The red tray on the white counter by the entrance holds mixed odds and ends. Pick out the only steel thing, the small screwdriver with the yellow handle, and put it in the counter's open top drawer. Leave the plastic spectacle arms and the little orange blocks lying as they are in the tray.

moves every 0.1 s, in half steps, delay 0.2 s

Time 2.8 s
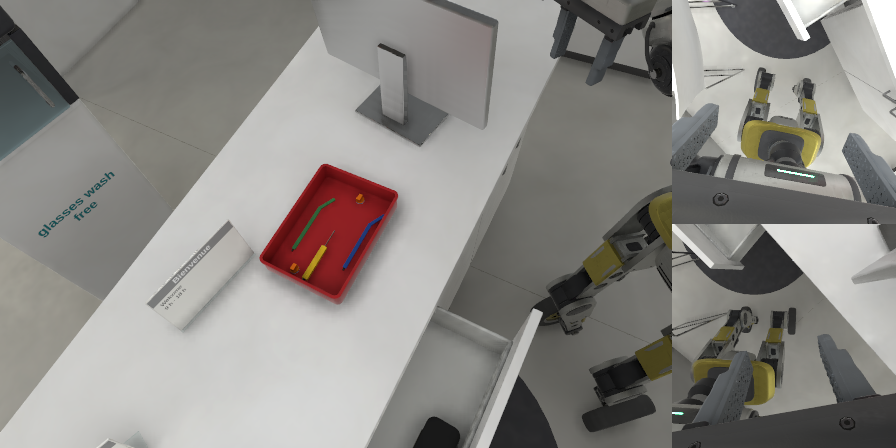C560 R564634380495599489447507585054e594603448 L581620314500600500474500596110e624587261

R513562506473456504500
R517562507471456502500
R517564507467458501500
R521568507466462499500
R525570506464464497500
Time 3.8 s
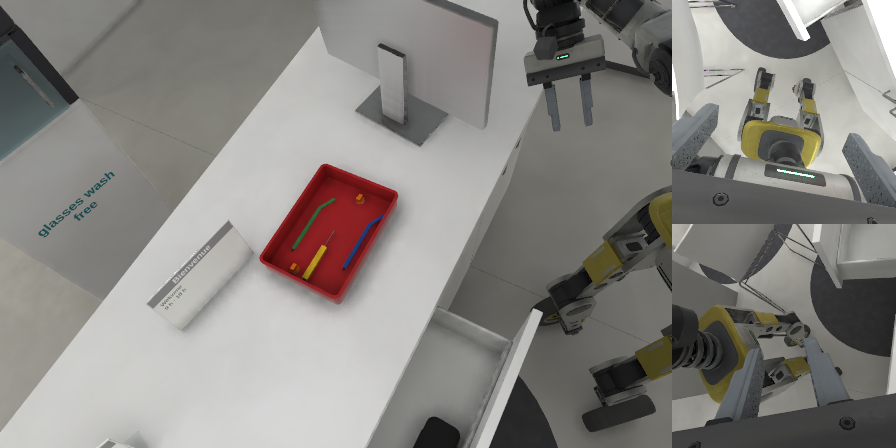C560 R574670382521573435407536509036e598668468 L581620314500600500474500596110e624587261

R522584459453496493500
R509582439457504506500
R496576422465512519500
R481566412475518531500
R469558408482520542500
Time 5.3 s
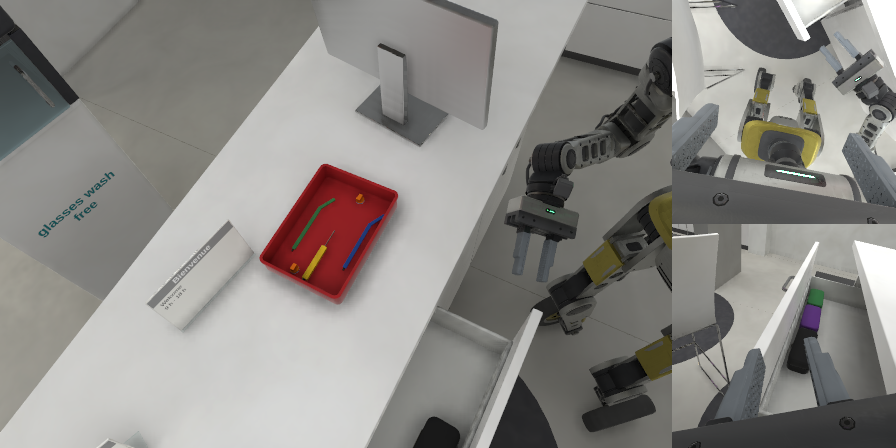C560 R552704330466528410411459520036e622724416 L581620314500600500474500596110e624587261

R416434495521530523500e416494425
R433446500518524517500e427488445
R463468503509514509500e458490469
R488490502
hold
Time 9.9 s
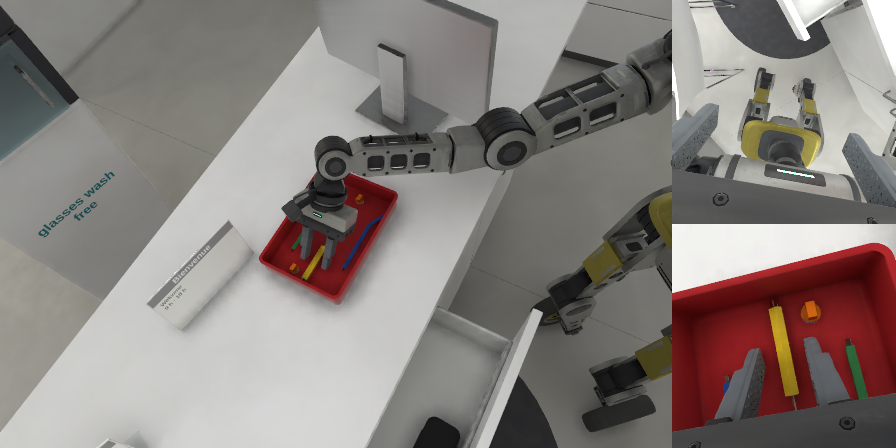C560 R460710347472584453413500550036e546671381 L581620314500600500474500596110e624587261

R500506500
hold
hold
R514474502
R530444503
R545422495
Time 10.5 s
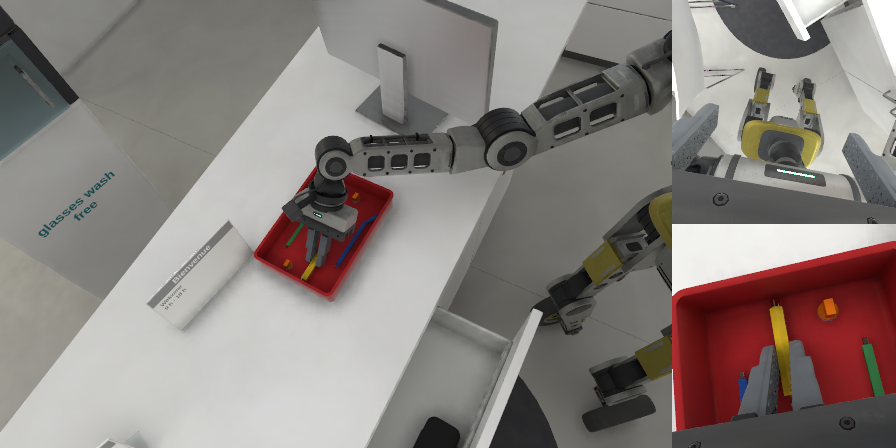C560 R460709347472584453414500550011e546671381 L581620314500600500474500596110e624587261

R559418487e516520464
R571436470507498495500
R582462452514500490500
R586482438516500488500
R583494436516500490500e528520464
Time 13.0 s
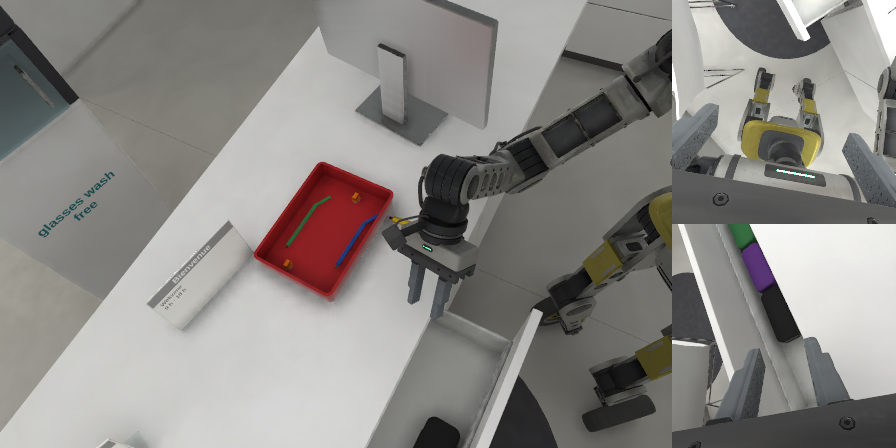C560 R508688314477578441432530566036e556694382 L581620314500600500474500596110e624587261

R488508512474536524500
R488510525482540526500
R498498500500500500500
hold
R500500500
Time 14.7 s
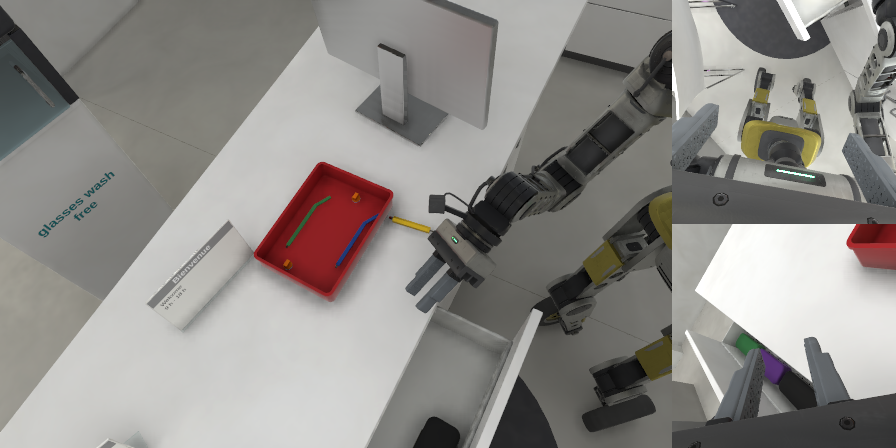C560 R504690319428547448471548583036e579716384 L581620314500600500474500596110e624587261

R504514578523536497500
R506514578524534487500
R507512572523532483500
R510514570523532479500
R510516568524532477500
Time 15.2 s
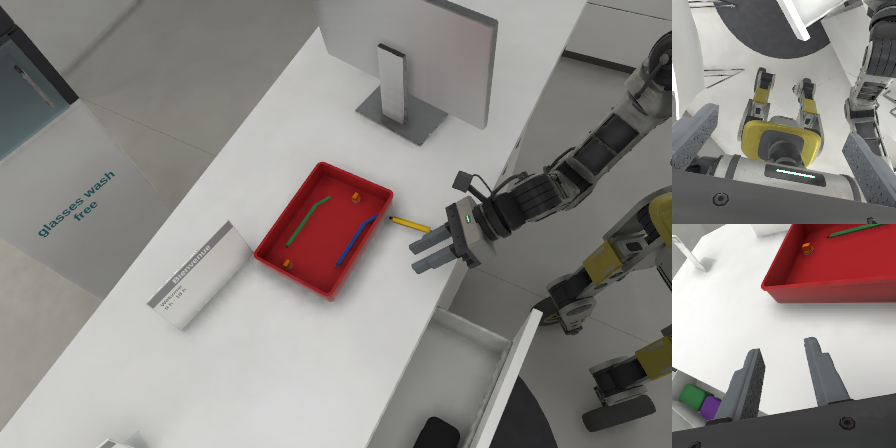C560 R505693340415549483500532595036e585719386 L581620314500600500474500596110e624587261

R508520566522530477500
R507528564520528475500e493492483
R503534559518526476500e508498471
R498536540513518484500e518502474
R494534523507510491500e516506490
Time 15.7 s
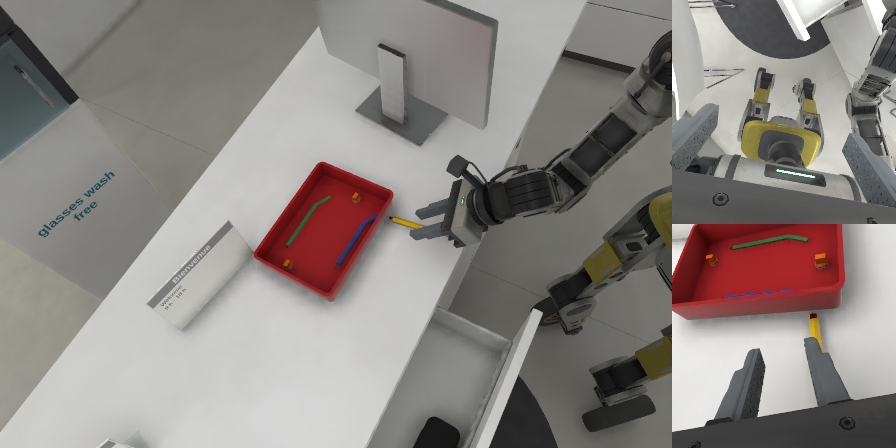C560 R508699359427566519532509594036e581716382 L581620314500600500474500596110e624587261

R494520511
hold
hold
hold
R494516497
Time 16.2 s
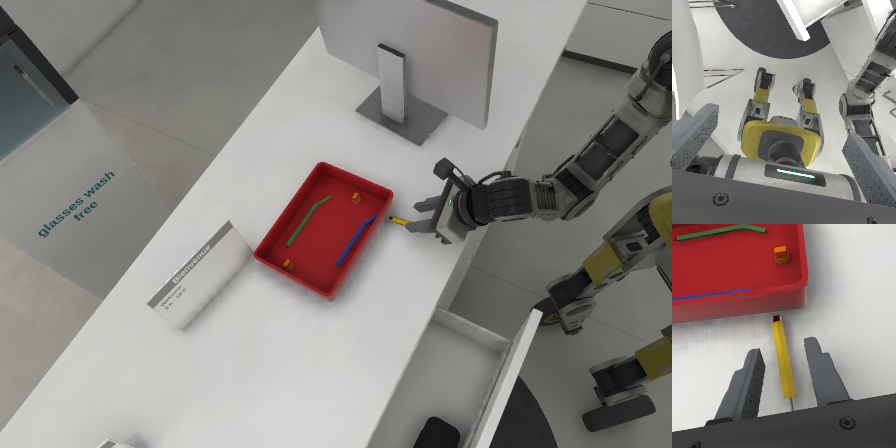C560 R507705365435570529541500591036e584717379 L581620314500600500474500596110e624587261

R490528497
R490528500
R491520503
hold
R498506502500498500464
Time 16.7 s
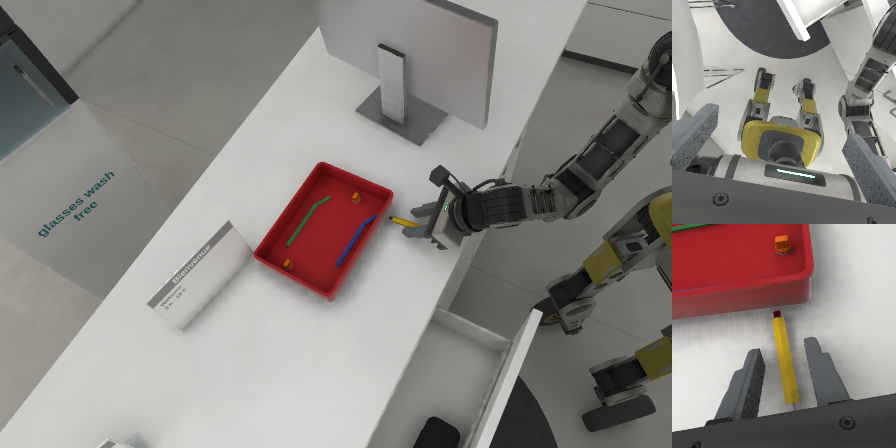C560 R505710365435570529541500591036e586718380 L581620314500600500474500596110e624587261

hold
hold
hold
hold
R498508498
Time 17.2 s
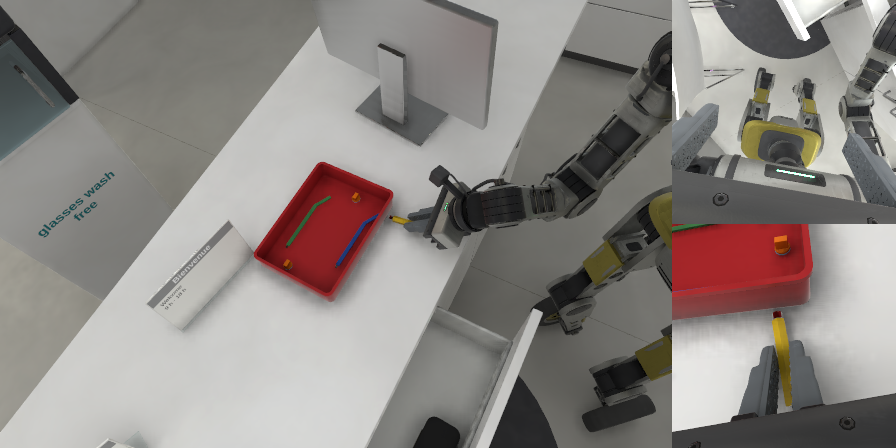C560 R505710365435570529541500591011e586718381 L581620314500600500474500596110e624587261

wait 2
R507482483498494500500
R514458462498484502500
R515450440499470506500
R514460423499460510500
R509474416497454510500
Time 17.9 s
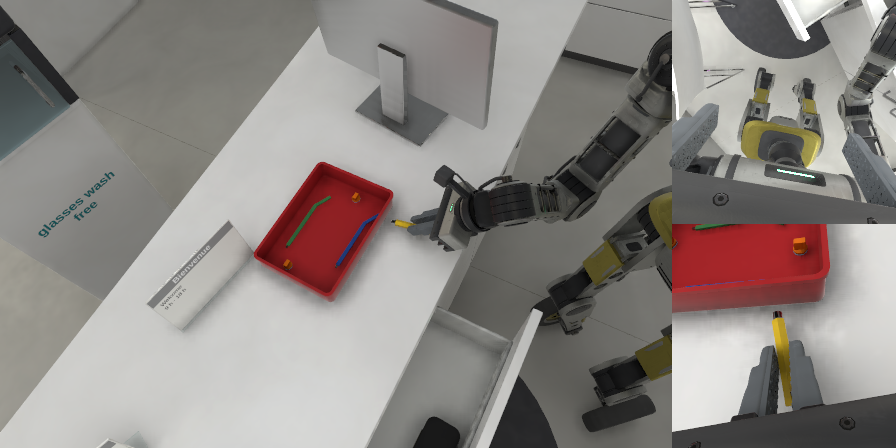C560 R507705359432569523532501595011e585718379 L581620314500600500474500596110e624587261

R505484416497452508500
R505492416499452506500
R506496418499452506500e495498505
R506500420499452504500e491498507
R508502420502452502500e490494502
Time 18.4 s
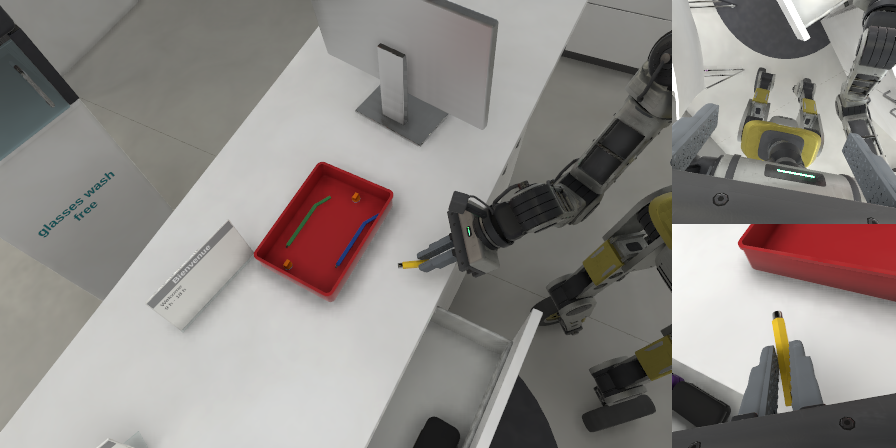C560 R509699336424564489489503599011e585717377 L581620314500600500474500596110e624587261

R512504423502452500500e486492498
R515504425505454497500e481488495
R520506432509456491500
R526506437514456488500
R532506446517458484500
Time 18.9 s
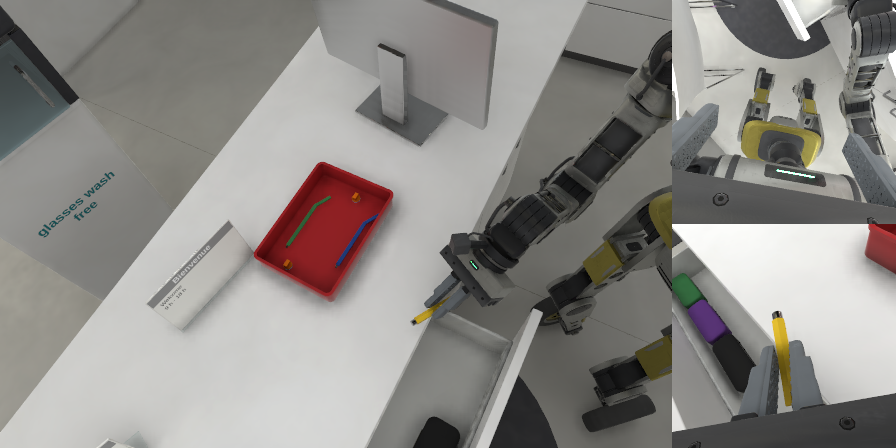C560 R512700315436566459447501585011e582715377 L581620314500600500474500596110e624587261

R533508456521462481500
R532510464523466479500
R529512470523470481500e460460486
R520512477518476487500e462466496
R510510485511482492500e474476500
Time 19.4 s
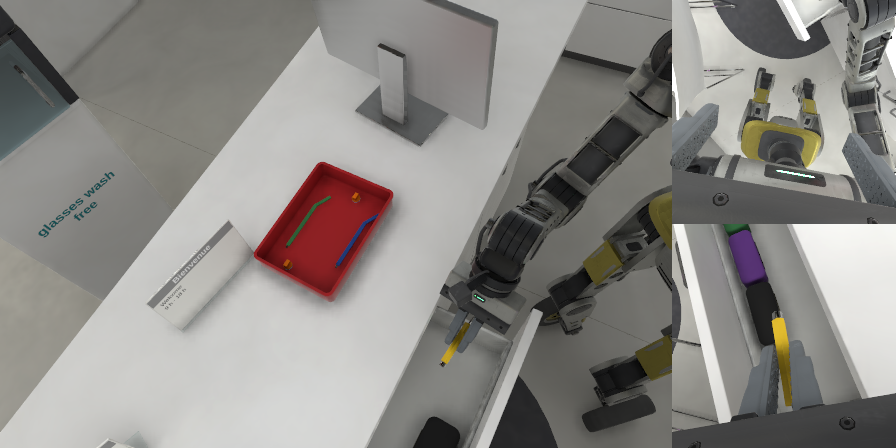C560 R520703302466582454420500560011e573706370 L581620314500600500474500596110e624587261

R505504493505490495500e486488502
hold
R500500500
hold
R500504500
R502526502502500498500
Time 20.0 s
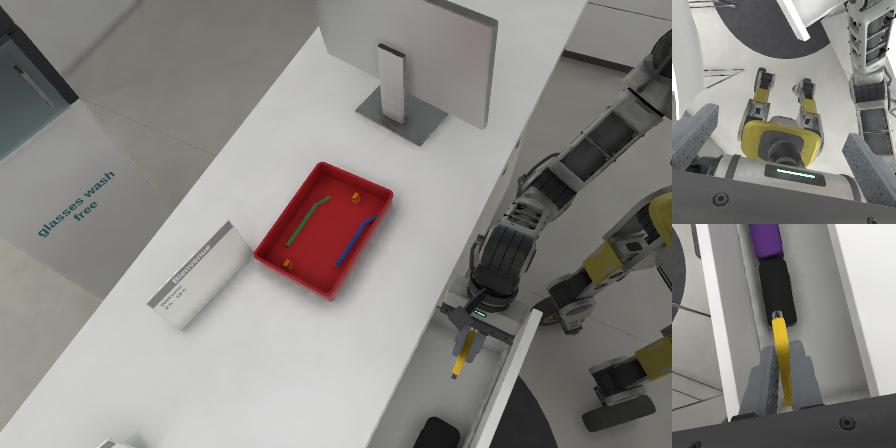C560 R523704299476587458414500550011e567701370 L581620314500600500474500596110e624587261

R501554504507500497500
R503580507511500496500
R503598507511500494500
R505604509511500494500
R505604509513500494500
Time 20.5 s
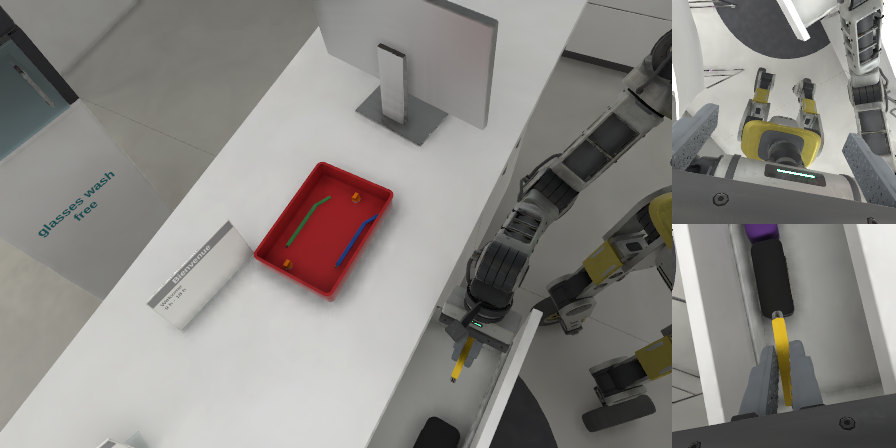C560 R523718300478590463414500550011e569704371 L581620314500600500474500596110e624587261

R505604509513500492500
R505604507511500492500
R505604507511500494500
R501602508511502494500
R497600510509500495500
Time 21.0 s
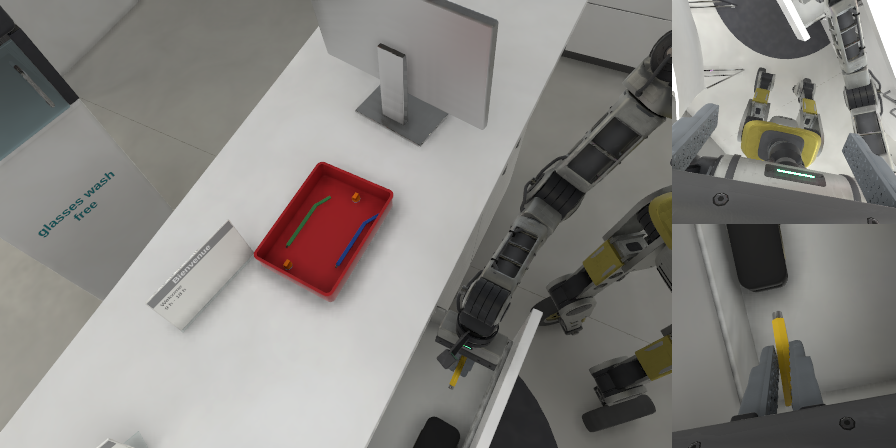C560 R524747302485595474414501550011e574709374 L581620314500600500474500596110e624587261

R493596509
R491584507
R491566505
R494546501
R496536501
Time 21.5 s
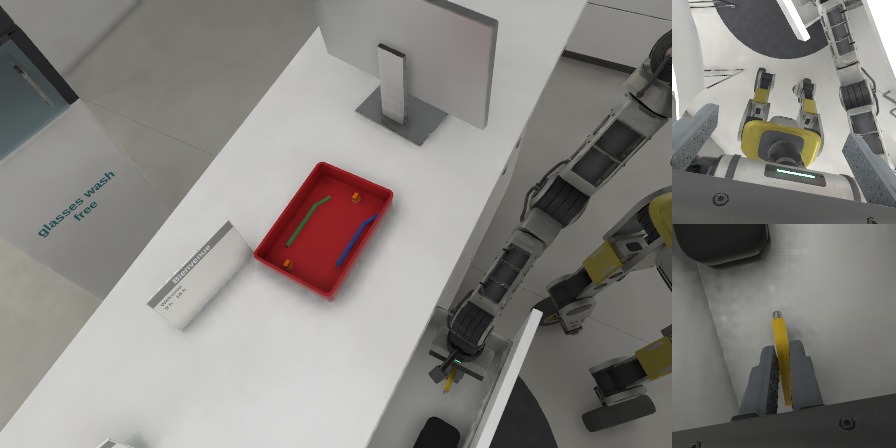C560 R523773304488597479414500550011e576709371 L581620314500600500474500596110e624587261

R498530502
R500528500
R500516500
hold
hold
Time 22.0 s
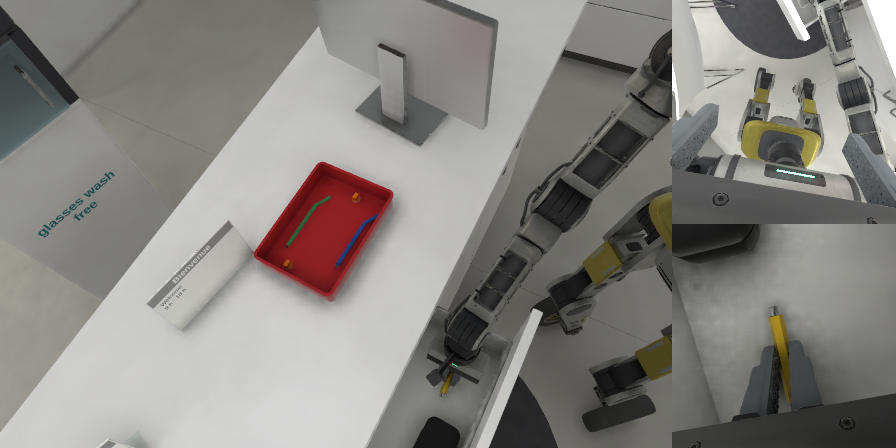C560 R522781305488597478414500550010e575707368 L581620314500600500474500596110e624587261

hold
R500502500500500500500
hold
hold
hold
R500500500500500500500
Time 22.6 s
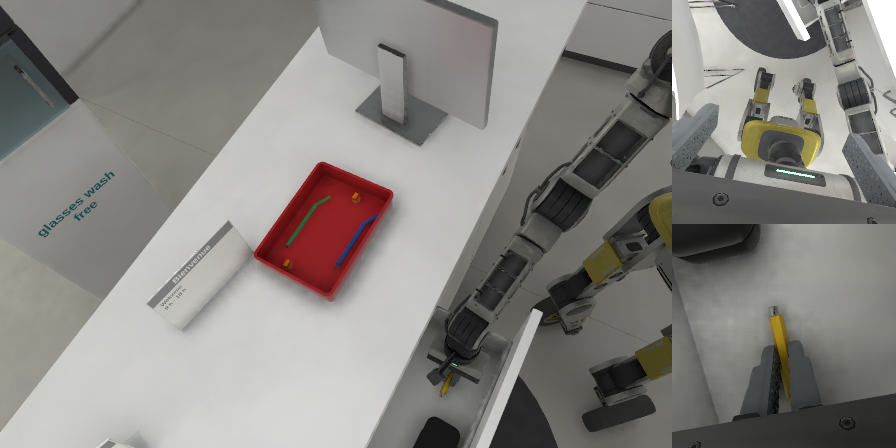C560 R522781305487597477413500550010e576708368 L581620314500600500474500596110e624587261

hold
hold
hold
R500500500500500500526
hold
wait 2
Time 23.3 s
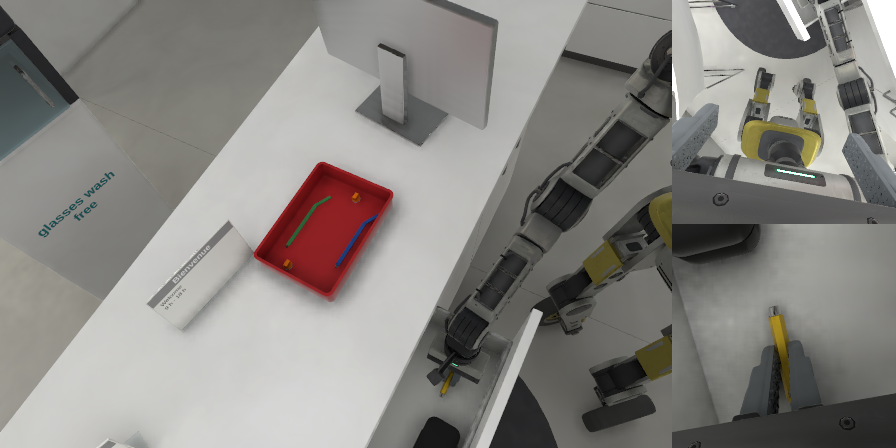C560 R522781304487596477413500550015e576708368 L581620314500600500474500596110e624587261

R500494500502500498500
R502470500
R504442499502502500500
R509422497
R511408494
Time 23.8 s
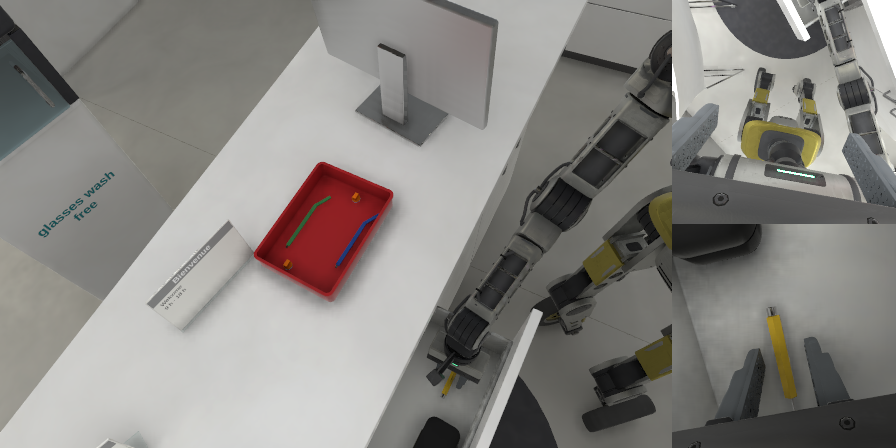C560 R522779304488597478413500550036e576708369 L581620314500600500474500596110e624587261

R509402491498500500500
R505402493496500501500
R501402494493500503500
R497400493491498505500
R497402493491500505500
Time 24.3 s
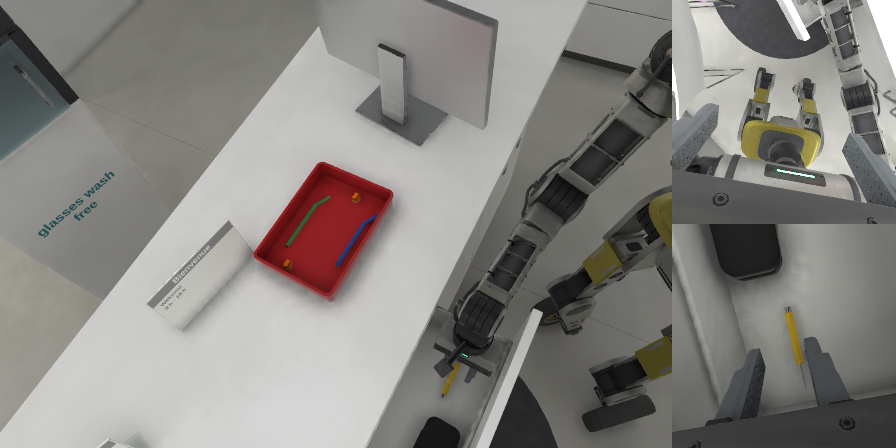C560 R525754303486596477414500551036e575709373 L581620314500600500474500596110e624587261

R497402493491500505500
R497400491491500505500
R495400491491500505506
R495402491491500505500
R493402491491500505540e470464487
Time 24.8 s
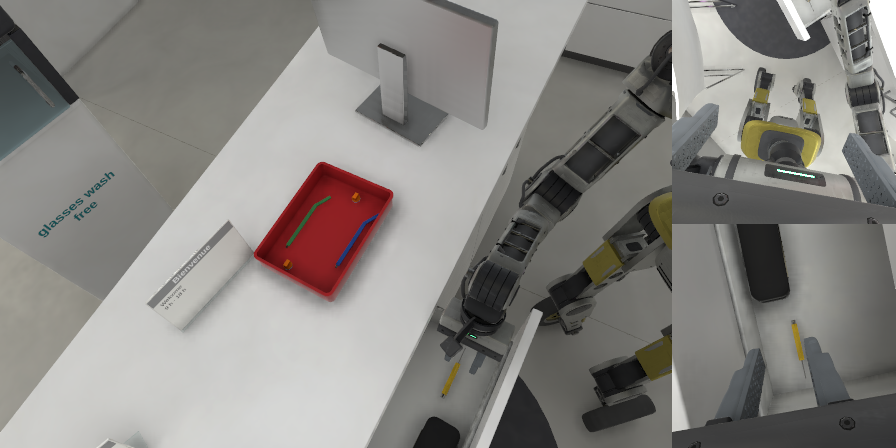C560 R524726301482593469414500551036e571706372 L581620314500600500474500596110e624587261

R492404487489500506540e458456498
R490410484487500508538e461456502
R492432487489500506500e476468496
R496454489493500503500
R499478496496500501500
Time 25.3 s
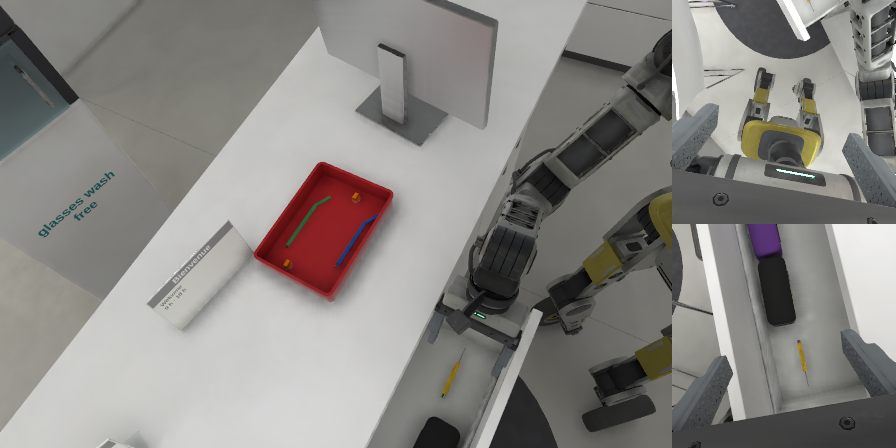C560 R522699298476588460414500551110e562695369 L581620314500600500474500596110e624587261

hold
hold
hold
hold
hold
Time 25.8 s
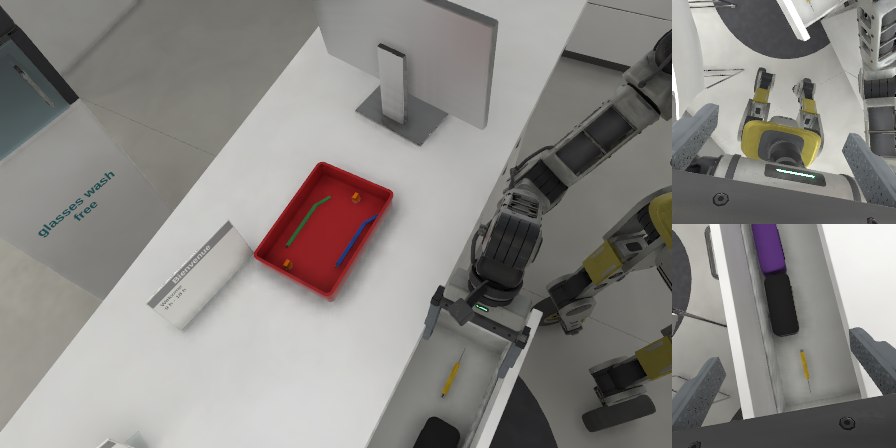C560 R521693297475586456414500551110e561693369 L581620314500600500474500596110e624587261

hold
hold
hold
hold
hold
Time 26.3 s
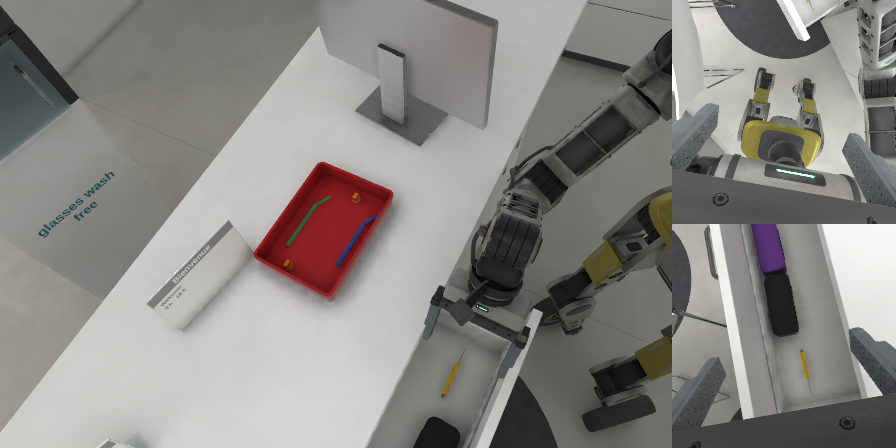C560 R521693297475586456414500551110e561693369 L581620314500600500474500596110e624587261

hold
hold
hold
hold
hold
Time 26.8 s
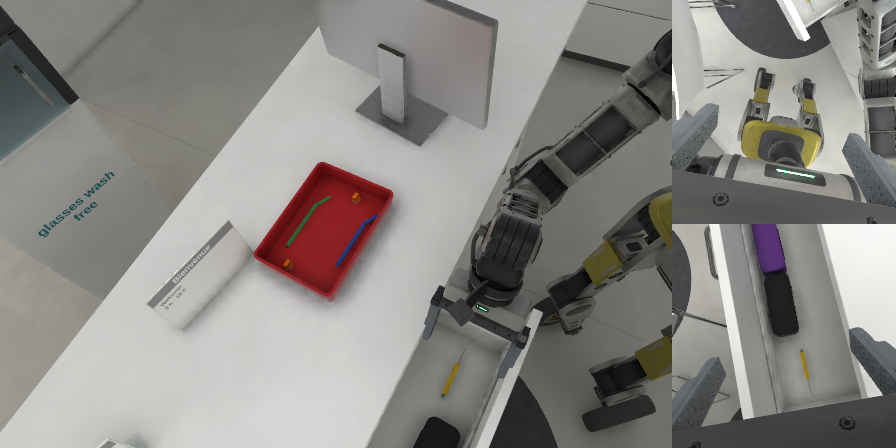C560 R521693297475586456414500551110e561693369 L581620314500600500474500596110e624587261

done
